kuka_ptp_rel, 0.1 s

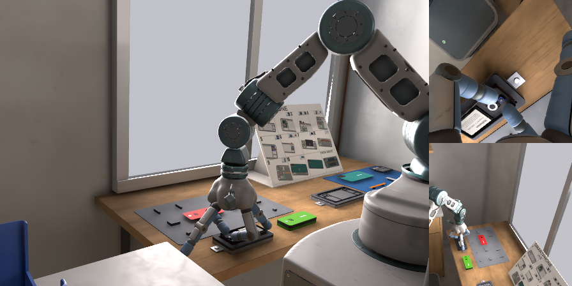R joints 79 -114 38 107 0 35 36, 408 59 765, 0 0 -100, 100 -1 0, 16, tips 0 -18 127, 122 0 140, 0 17 127, -122 0 140. Torso joints 545. Camera -175 596 1162, 76 -62 -21, -62 -78 5

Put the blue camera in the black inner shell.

PTP_REL {A1 -0.10, A2 0.10, A3 -1.20, A4 0.14, A5 0.01, A6 1.06, A7 -0.01}
SET_index({index_x -2.8, index_y 0.0, index_z 1.6})
